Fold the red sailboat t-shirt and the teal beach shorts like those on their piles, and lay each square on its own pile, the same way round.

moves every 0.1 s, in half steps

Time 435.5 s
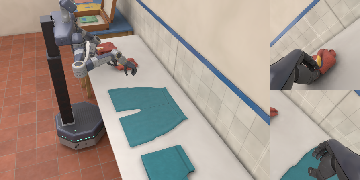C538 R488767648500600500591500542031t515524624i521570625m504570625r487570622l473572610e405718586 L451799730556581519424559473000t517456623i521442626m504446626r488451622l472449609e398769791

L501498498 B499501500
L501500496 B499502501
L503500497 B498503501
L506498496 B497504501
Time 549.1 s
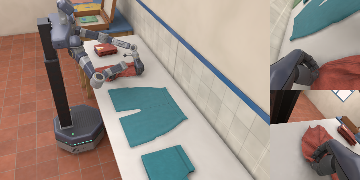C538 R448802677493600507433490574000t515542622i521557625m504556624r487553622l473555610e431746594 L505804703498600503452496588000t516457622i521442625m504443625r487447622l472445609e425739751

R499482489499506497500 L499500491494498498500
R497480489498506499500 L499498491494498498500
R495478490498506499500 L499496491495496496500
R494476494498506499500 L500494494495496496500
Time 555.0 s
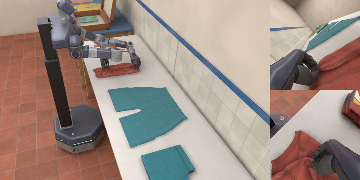C538 R429799713516589456471546584000t515542623i522556625m504555624r487551622l473553610e462723646 L499802724516588456469547583000t516456622i521442625m504443625r487447622l472445609e411755774

R497504501
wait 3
R498500499
hold
L497500497
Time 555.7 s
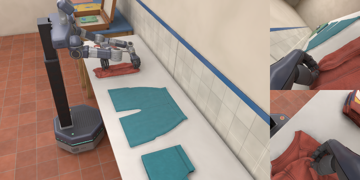C538 R428799713516588456471547583000t515542623i522556625m504555624r487551622l473553610e462724647 L499802724516588456469547583000t516456622i521442625m504443625r487447622l472445609e411755775

R498500499
hold
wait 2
R499500496 L498498499
R500502494 L499498497
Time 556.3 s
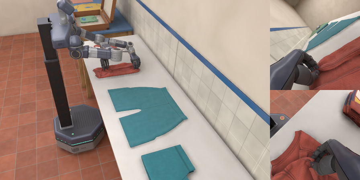C538 R428799713516588456471547583000t515542623i522556625m504555624r487551622l473553610e462724646 L499802723516588456469547583000t516456622i521442625m504443625r487447622l472445609e411756774

R500504494 L500498494
R499504496
Rt501509497i499492498m500499500r500502500l500501500 L497498497t501492497i500508498
Rt500499500i499499499m500502501r500506500l500505500 Lt501493497
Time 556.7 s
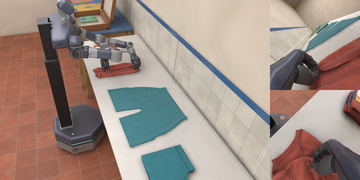C538 R429800712516588456471547583000t515542623i522556626m504555624r487551622l473553609e462724645 L499802723516588456469547583000t516456622i521441625m504443625r487447622l472445609e411755774

Rt500493501i499503500m500504501r500508500l500508500 L496498501t500496499i500506499m500502500r500498500l500498500
Rt500492501m500504501r500507500l500507500 Lt499504501i500502499m500499500r500495500l500495500
Rt500493501i500503500 Lt499508502i500499500m500497501r500494500l500494500
Rt500497500 Lt499509502i500498500r500495500
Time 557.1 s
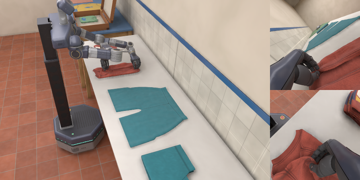C538 R429800712516588456471547583009t515535624i521559626m504559625r487559622l473561609e462724645 L499802723516588456469547583001t516459623i521443625m504443625r487444621l472441609e411756774

Rt500499500
Rt500498500i500502500m500503500r500503500l500503500 Lt500505501i500496500m500497500r500496500l500496500
Ri500502500 L498496499t500503500r500497500
R497498501m500502500 L497496501
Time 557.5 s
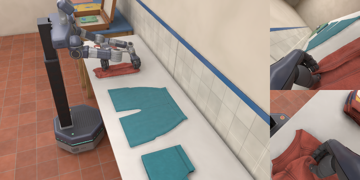C538 R429800712516588456471547583014t515532624i521561625m504562625r487562622l472564610e462724645 L499802723516588456469547583014t515468625i521439625m504439625r487438621l472436609e411755774

hold
Rt500497500i500503500m500502500r500502500l500503500 Lt500503500i500497500m500497500r500497500l501497500
L496496499
Rm500502500 Lr500498500l500498500
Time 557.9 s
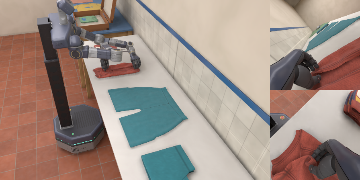C538 R429800712516588456471547583018t515530624i521563625m504563625r487564622l472566610e462724646 L499801723516588456469547583018t515470624i521436625m504437625r487436621l472434609e411755774

hold
R497500501i500501500m500501500r500501500l500501500 L497498503t500501500m500499500
R495496509 L495496509
R491492516t500499500i500501500m500501500r500502500 L493494515t500502500i500499500m500499500r500499500l500499500
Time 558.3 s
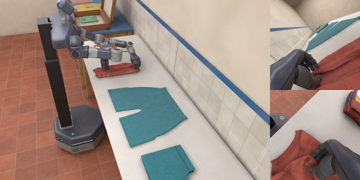C538 R428800713516588456471547583021t515529624i521565625m504565625r487565622l472568610e462724647 L499801724516588456469547583021t515471624i521435625m504435625r487435622l472432609e411755775

R489490522 L490490518
R491490522t500498500i500501500m500502500l500501500 L489488520i500498500m500499500r500498500l500498500
R492488518i500501500e499494521 L489488522
R494486513502500501500e501488509 L488486523502500501500t501501500m500499500
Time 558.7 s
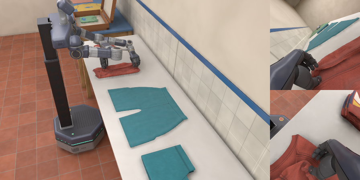C538 R427798717516588456470547583024t515527624i521566625m504567625r487567622l472569610e462724652 L497799728516588456469547583024t514473624i521433625m504434625r487433622l472431609e409756778

R498484506508502502500 L488484523506498502500
R498482499511502504500i500501500r501501500l500501500 L489480522510496503500m500499500r500499500
R499482496513502504500 L487480521511496504500
R501482496513502504500 L486480523511498504500t500501500i500499500m500499500l500499500e493482527
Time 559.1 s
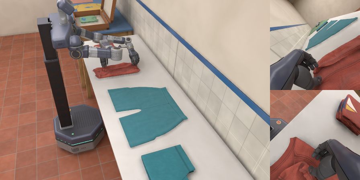C538 R426794718514591461470541586025t515527624i521567625m504567625r488567622l472569610e462723647 L496796733515591461467542584025t515474624i521433625m504433625r487432622l472430609e406755784

R503480497513502504500 L486480523511498506500
R503480499511504504500t500499500l500501500 L487478521511496506500
R501482498511504504500 L487478519511496504500
R503482499511502504500 L488476517510496503500t500501500i500499500m500499500r500499500l500499500
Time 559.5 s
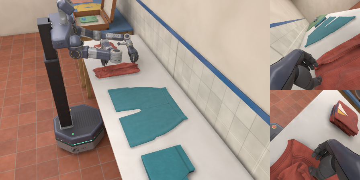C538 R427791718510595470472532590026t515527624i521567625m504567625r488568622l472570609e462723640 L493792738513594469463533587027t515474624i521432625m504432625r487432622l472430609e404752790

R503482497511502504500 L489478515510498503500
R503484499510502503500m500501500 L489480515508498502500
R503486499510502503500 L490482511507498504500
R503488499508502502500 L491484510505498504500
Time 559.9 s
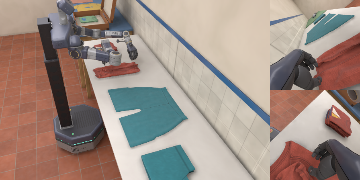C538 R428787718506597478472523593026t515526624i521567625m504568625r488568622l472570609e461725633 L491787743510597476460526588029t515475624i521431625m504431625r487431622l472429609e402749793

R501492498504500501500 L494490504504500501500
hold
hold
hold
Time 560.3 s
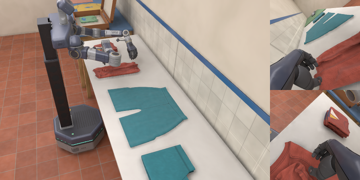C538 R428786718506598480472521594026t515526624i521567625m504568625r488568622l472570609e461725632 L490786743510597478460524588029t515475624i521431625m504431625r487431622l472429609e402748794

R501500492503504499500
R502502482506506500500
R500504473510508503500e486506453
R501504471510508503500e483508448
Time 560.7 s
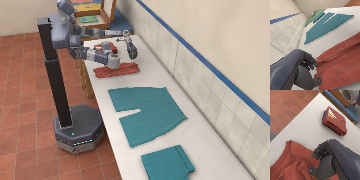C538 R429787714504599485477516596026t515526624i521567625m504568625r488568622l472570609e459726626 L490786743510597478460524588029t515475624i521431625m504431625r487431622l472429609e402748794

R503508472510508501500
R502512475512510502500
R501514477514512502500
R501516477514512502500
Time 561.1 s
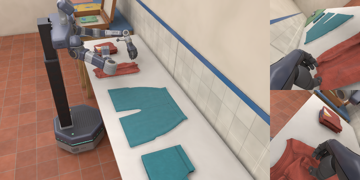C538 R430789709502600494484506599026t515526624i521567625m504568625r488568622l472570609e453730613 L490786743510597478460524588029t515475624i521431625m504431625r487431622l472429609e402748794

R500518481512510502500
R498520487512510502500
R498522493510508501500
R499524496508506502500
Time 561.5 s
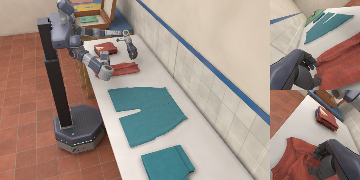C538 R430794707500600503491497600026t515526624i521567625m504568625r488568622l472570609e446737604 L490786743510597478460524588029t515475624i521431625m504431625r487431622l472429609e403748794

R499526497504504501500
R498528499
R498528499
R498524499e499506504
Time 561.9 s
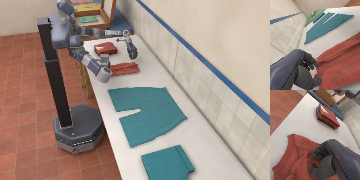C538 R430800707499600504492496600026t515526624i521567625m504568625r488568622l472570609e443741603 L490786743510597478460524588029t515475624i521431625m504431625r487431622l472429609e403748794

R498514499
Rt501501500r500497500l500497500
R497500501t501507499i500497500m500498500r500494500l500494500
R497498503t501513497i500493498m500496499
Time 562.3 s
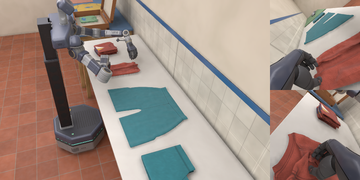C538 R430802707500600504492496600024t515528624i521567625m504568625r488565622l472567610e443741603 L490786743510597478460524588029t515475624i521431625m504431625r487431622l472429609e402748794

R499498504t501516495i500491497m500495498
R499500504t501513496i500492498m501495499r500498500l500497500
Rt501507498
R497500501m500498500r500498500
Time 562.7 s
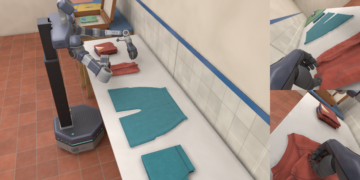C538 R430802708500600504492496600001t516543620i521558623m505562624r488561622l472563610e444742604 L490786743510597478460524588029t515475624i521431625m504431625r487431622l472429609e402748794

R497498503t500503500i499497500m500498500r500497500l501498500
Rt500504499m500498499l501498500
R497500503i500496499m500497500r500498500l500497500
Rt501505499i500495499m500497500r500498500l500497500
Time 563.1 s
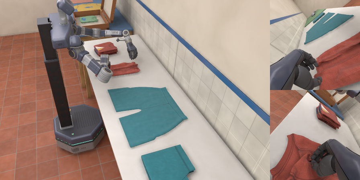C538 R430802708499600504492496600000t516544620i521557624m504559624r488558622l472560610e444742604 L490786743510597478460524588029t515475624i521431625m504431625r487431622l472429609e402748794

R499500502
R499500502t501506498i500494498r500498500l500498500
R497500503i500493498m500498500r500497500l500498500
R497500503t500507498
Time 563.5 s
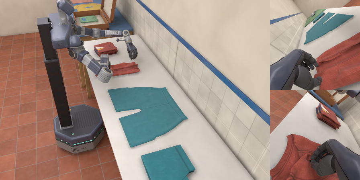C538 R430802709499600504492496600000t516545621i521557625m504557624r488555622l472557610e444742605 L490786743510597478460524588029t515475624i521431625m504431625r487431622l472429609e402748794

hold
R499500502i499492498m500498500r500499500l500499500
Rt501507497i499492497r500498500l500498500
R497498501t501508497i499491497m500497499
Rl500498500
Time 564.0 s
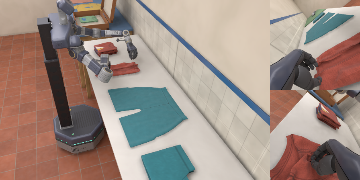C538 R430802709499600504492496600000t516545621i521557625m504555624r488553622l472555610e445743605 L490786743510597478460524588029t515475624i521431625m504431625r487431622l472429609e402748794

hold
R498500499r499499500
hold
R497496503496502499500
R498492508494502498500
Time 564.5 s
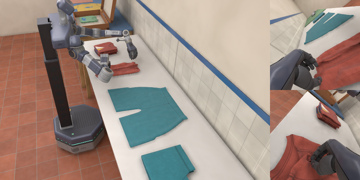C538 R430801709500600502493498600000t515545622i521557625m504555624r487552622l472554610e445743606 L490786743510597478460524588029t515475624i521431625m504431625r487431622l472429609e402748794

R497488510492502499500
R497486510489502501500
R498486512490502499500
R498486512490502499500
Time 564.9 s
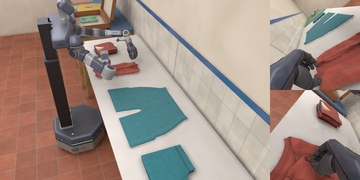C538 R430798712500600494494506600000t515545622i521557625m504555624r487552622l472554610e449741612 L490786743510597478460524588029t515475624i521431625m504431625r487431622l472429609e403748794

R497488510490502499500
R496490507492502499500
R497494503
hold
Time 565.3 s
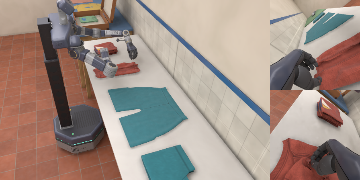C538 R429797713500599490495510599000t515545622i521557625m504555624r487552622l472554610e453740618 L490786743510597478460524588029t515475624i521431625m504431625r487431622l472429609e402748794

hold
hold
R498502506494502500500
R499504510487504500500
R500504513485504499500
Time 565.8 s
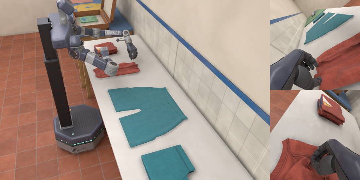C538 R429797714500599484497516599000t515545622i521557625m504555624r487552622l472554610e455739622 L490786743510597478460524588029t515475624i521431625m504431625r487431622l472429609e402748794

R499504515484504499500
R499504516482504498500
R499504516481506500500 L496498499
R501506517481506500500
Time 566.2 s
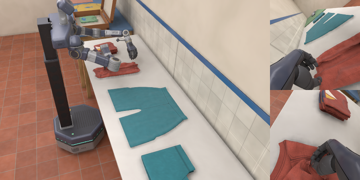C538 R430798717499596472500528596000t515545622i521556625m504555624r487552622l472554610e459737633 L490786743510597478460524588029t515475624i521431625m504431625r487431622l472429609e402748794

R501506517481504500500
R501506517481504500500
R499506515482506498500
R498504512485504499500
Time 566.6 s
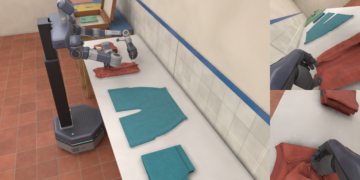C538 R430800720498590457505543590000t515546621i521554624m504555624r487552622l472554610e460735646 L490786743510597478460524588029t515475624i521431625m504431625r487431622l472429609e402748794

R499502510487502500500
R499502504494502500500t501503499i500496499m500499500r500501500l500501500
R500500500t500494502i500501500m500502501r500506500l500505500
Rt500489503i500504501m500504501r500508500l500507500e501492503
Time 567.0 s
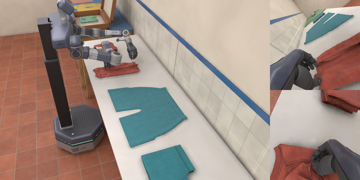C538 R430800721497588453505547588000t515543622i521555625m504556625r487555622l472557610e460735650 L490786743510597478460524588029t515475624i521431625m504431625r487431622l472429609e402748794

R498500499t500488503i500504501m500505501
Rt500493502l500504500
Rt500495500i500504500m500504500r500504500l500505500
Rt500497500
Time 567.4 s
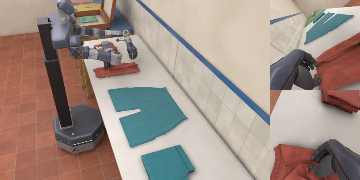C538 R430800721497588453505547588012t515533624i521560626m504561625r487561622l472563610e461734651 L490786743510597478460524588029t515475624i521431625m504431625r487431622l472429609e402748794

hold
hold
Rt500497500i500503500m500503500r501503500l500503500
hold
R498500499m500502500r500502500
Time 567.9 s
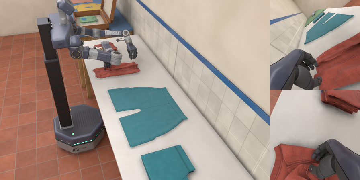C538 R430800721497588453505547588018t515530624i521563625m504564625r488564622l472566610e461734650 L490786743510597478460524588029t515475624i521431625m504431625r487431622l472429609e402748794

hold
R497498501t500499500i500501500m500501500r500501500
R497494510
R497490516t500498500i500502500m500502500r500502500l500502500
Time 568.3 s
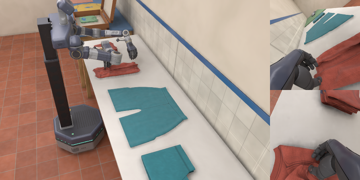C538 R430800722497588453505547588021t515529624i521565625m504565625r488566622l472568610e461734652 L490786743510597478460524588029t515475624i521431625m504431625r487431622l472429609e402748794

R498486518t500498500
R499482516t500498500i500502500
R504480508506502500500
R506478500511504497500t500499500m500501500r500501500l500501500
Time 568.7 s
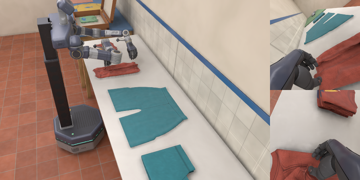C538 R431796726497590456506544590025t515527624i521567625m504567625r487567622l472569610e461733654 L490786744510597478460524588029t515475624i521431625m504431625r487431622l472429609e402748794

R509476497513504498500
R511476497515504499500t500499500i500501500m500501500
R512476496515504499500
R513476494515504499500t500499500m500501500r500501500l501501500
